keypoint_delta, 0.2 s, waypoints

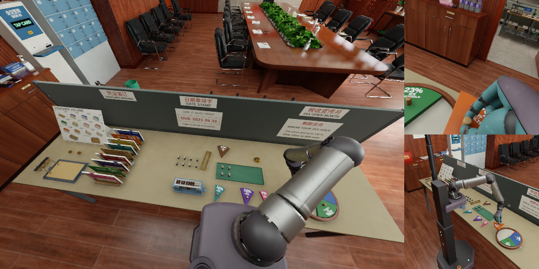R 600 825 241, 42 89 -17, -4 -17 -98, 1, tips 15 35 124, 16 57 125, 7 45 62, -10 43 56, -22 42 51. Base. Head 8 51. Camera 1757, 0 78 63, 100 0 0

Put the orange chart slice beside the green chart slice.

R562514485490500472483502482t501514496i502488495m500500500r500500500l500500500 E500500
